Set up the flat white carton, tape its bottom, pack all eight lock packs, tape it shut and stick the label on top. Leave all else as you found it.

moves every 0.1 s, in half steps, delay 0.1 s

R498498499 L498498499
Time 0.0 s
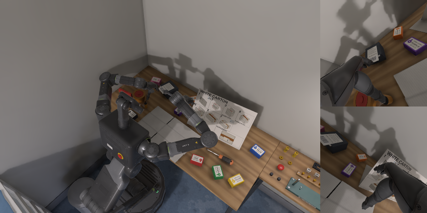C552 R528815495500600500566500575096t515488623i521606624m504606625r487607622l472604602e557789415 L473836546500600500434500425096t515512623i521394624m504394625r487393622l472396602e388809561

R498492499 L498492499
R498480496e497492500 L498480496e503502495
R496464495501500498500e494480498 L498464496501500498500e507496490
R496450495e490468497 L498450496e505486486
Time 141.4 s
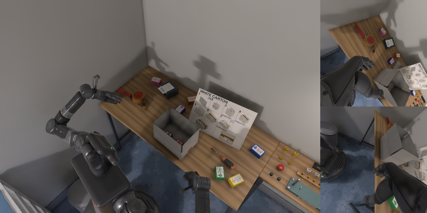C552 R529836366508599487462515591076t515501624i521592626m504592625r488593622l473592608e527788276 L423787493591536478509432427076t515499624i521408625m504408625r488407622l473406607e327797449

hold
hold
hold
R503502500
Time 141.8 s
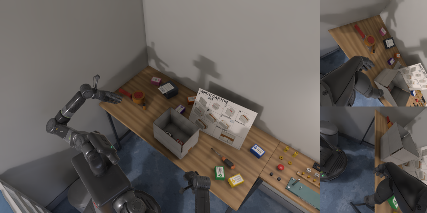C552 R529836367508599486462516591076t515501624i521592626m504592625r488593622l473592608e528789276 L423787494591536478509432427076t515499624i521408625m504408625r488407622l473406607e327797449

hold
hold
hold
hold
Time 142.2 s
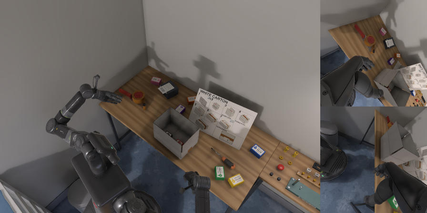C552 R529837367508599486462516591076t515501624i521592626m504592625r488593622l473592608e528789276 L423787494591536478509432427076t515499624i521408625m504408625r488407622l473406607e327797449

B505499502
B516497506
B529494512
B541492516
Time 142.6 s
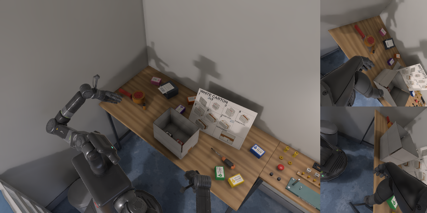C552 R531836369508599486461516591076t515501624i521592626m504592625r488593622l473592608e531789278 L423787495591535479509432427076t515499624i521408625m504408625r488407622l473406607e329797449

B551490520
B559489523
B564488525
B565488526
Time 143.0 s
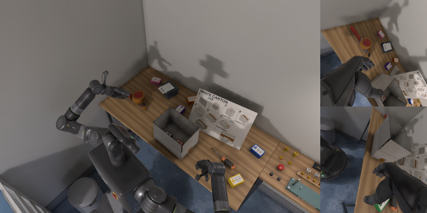C552 R554837389509599486455516588076t515501624i521592626m504592625r488593622l473592608e560789299 L439787507592536485515432428076t515499624i521408625m504408625r488407622l473406607e347796455

B566488526
B562489525
B557490522
B549491520
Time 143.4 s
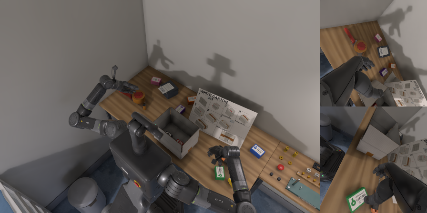C552 R575837411509599487449516584076t515501624i521592626m504592625r488593622l473592608e587789321 L451787521593536492520432429076t515499624i521408625m504408625r488407622l473406607e363797461

B540492516
B528494511
B515497506
hold
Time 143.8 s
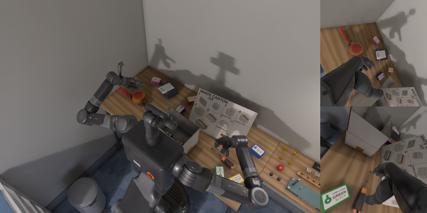C552 R585837422510599487446516583076t515501624i521592626m504592625r488593622l473592608e599789332 L457787528593536495523432430076t515499624i521408625m504408625r488407622l473406607e370797464

hold
hold
hold
hold
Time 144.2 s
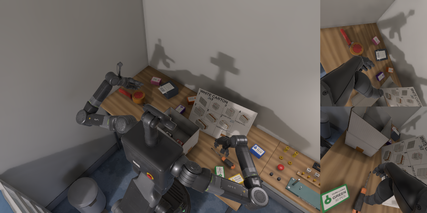C552 R584836422510599488446516582076t515501624i521592626m504592625r488593622l473592608e600789333 L456787527593536495522432430076t515499624i521408625m504408625r488407622l473406607e371797465

hold
hold
hold
hold
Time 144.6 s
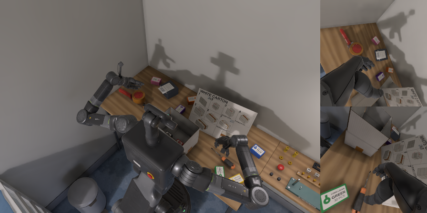C552 R584837422510599487446516582076t515501624i521592626m504592625r488593622l473592608e600789333 L457787527593536495523432430076t515499624i521408625m504408625r488407622l473406607e371797465

Re498506499
Re493526503
Re489542505
Re485550507
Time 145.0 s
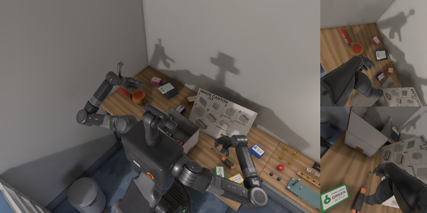C552 R584836422510599488446516582076t515501624i521592626m504592625r488593622l473592608e600790333 L456787527593536495523432430076t515499624i521408625m504408625r488407622l473406607e371797465

Re484552508
Re482554512
Re480558515
Re476560520
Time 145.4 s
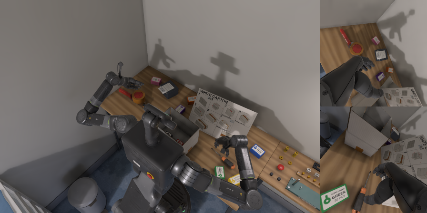C552 R584836422510599488446516583076t515501624i521592626m504592625r488593622l473592608e596803335 L456787527593536495523432430076t515499624i521408625m504408625r488407622l473406607e371797465

R502500501e474564523
Re478552521
hold
hold
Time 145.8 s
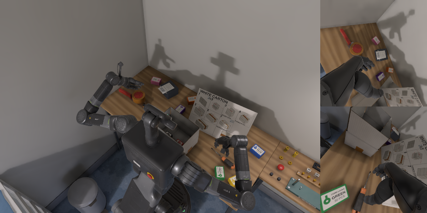C552 R584837422510599488446516583076t515501624i521592626m504592625r488593622l473592608e592813339 L456787527593536495523432430076t515499624i521408625m504408625r488407622l473406607e371797465

hold
R523512447502508501500
R542524397502514504500
R548526382503516502500
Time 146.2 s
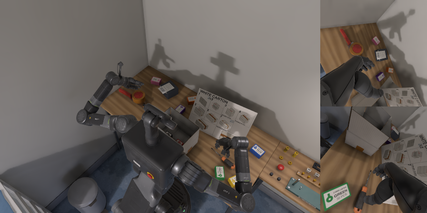C552 R587838417509599488448515584076t515501624i521592626m504592625r488593622l473592608e591812336 L456788528593536495522432430076t515499624i521408625m504408625r488407622l473406607e371797465

R536518408503512502500
R528516429502510501500e481420417
R528516437500510503500e476436434
R529516435502510501500e459482444
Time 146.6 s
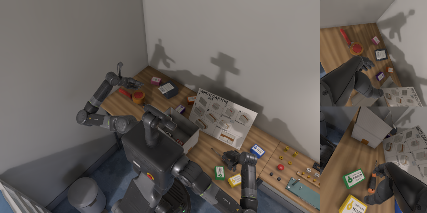C552 R594842397506599489456513589076t515501624i521592626m504592625r488593622l473592608e585794309 L456787527593536495522432430076t515499624i521408625m504408625r488407622l473406607e371797465

R532516427503510502500e439532451
R534520418500510503500e431554458
R531516426500510503500e442540468
R517510456
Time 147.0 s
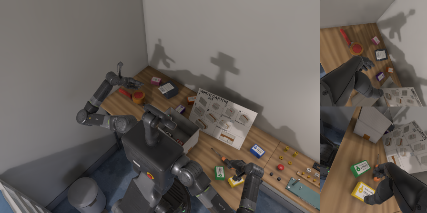C552 R600845383504600491462510592076t515501624i521592626m504592625r488593622l473592608e573801300 L456787527593536495522432430076t515499624i521408625m504408625r488407622l473406607e371797465

R506504485
R502502501
hold
R502502501
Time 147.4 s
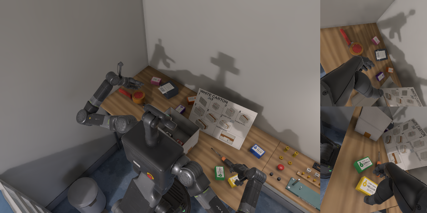C552 R601846381504599491463510592076t515501624i521592626m504592625r488593622l473592608e572801299 L456787527593536495523432430076t515499624i521408625m504408625r488407622l473406607e371796465

R500532500
R500572500t500502500i500499500m500498500r500499500l500499500
R500592500m500499500r500497500
R502586501500498500500t500508500i500497500m500498500
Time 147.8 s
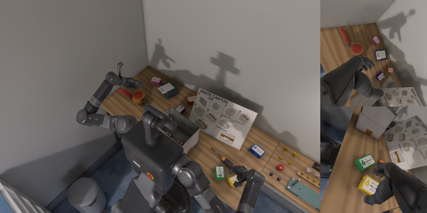C552 R600857381504599490463510592074t515503624i521592626m504591625r488592622l473589609e571804300 L456787527593536495523432430076t515499624i521408625m504408625r488407622l473406607e371797465

R502556501t500502500l499503499
Rt500506500i500497500m500497500
Rt500498500i500499500m500499500
Rt500501500i500499500m500498500r500499500l499500500
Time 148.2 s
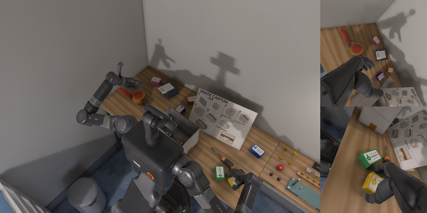C552 R600864381504599491462510592066t515508624i521588625m504589625r488590622l473589609e570807301 L456787527593536495523432430076t515499624i521408625m504408625r488407622l473406607e371797465

Rt500504500i500496500m500495500r500495500l500496500
Rl500497500
R502500501t500504500i500495500m500495500r500495500l500500499
Rt500504500i500495500m500495500r500495500l499502498
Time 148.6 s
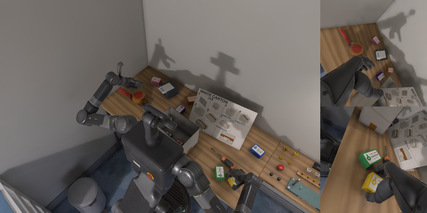C552 R600864381504599491462510592058t515511624i521584625m504584625r488585622l474583611e570807301 L456787527593536495523432430076t515499624i521408625m504408625r488407622l473406607e371797465

Rt500504500i500495500m500495500r500495500
Rt500504500i500495500m500495500r500495500l499506498
Rt500501500i500499500m501500500r500494500l500504500
Rt500508500i500497500m500499500l500499500
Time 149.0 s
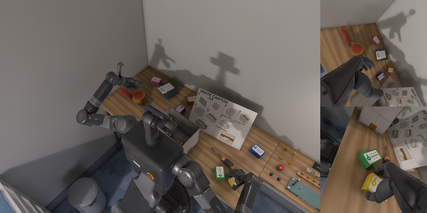C552 R600864381504599491462510592053t515512625i521580626m504580625r488579622l472589609e570807301 L456787527593536495523432430076t515499624i521408625m504408625r488407622l473406607e371797465

Rt500515498i500494499m500498499r500499500l500498500
Rt500519497i500492499m500496499r500498499
Rt500517497l500499500
Rt500517497i500490499m500494499
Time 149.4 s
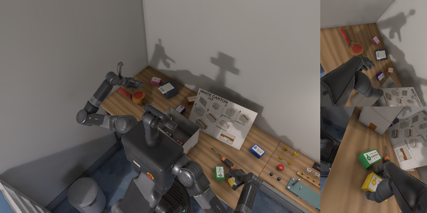C552 R600864381504599491462510592050t516515624i521580625m504580625r487580621l472585609e570807301 L456787527593536495523432430076t515499624i521408625m504408625r488407622l473406607e371797465

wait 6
R499456522
R499418543497500500500
R496414571
R494442584494500501500
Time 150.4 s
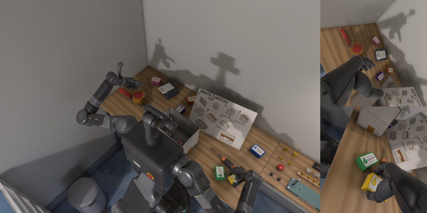C552 R600857384504599490462511592050t516515624i521580625m504580625r487579621l473585609e573804302 L456787527593536495523432430076t515499624i521408625m504408625r488407622l473406607e371797465

R491460595t499517497e555520574
R490468606496500502500e545552596
R484472619496500502500e538568618
R482472625494500501500e538558636
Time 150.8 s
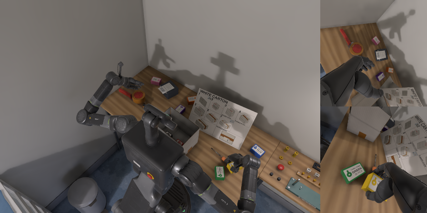C552 R598848401503599487462513591050t516515624i521580625m504580625r487579621l473585609e584806315 L457787527593536495523432430076t515499624i521408625m504408625r488407622l473406607e371797465

R471462639494498501500
R459448660492496501500
R434422662489494502500
R404400638489492502500
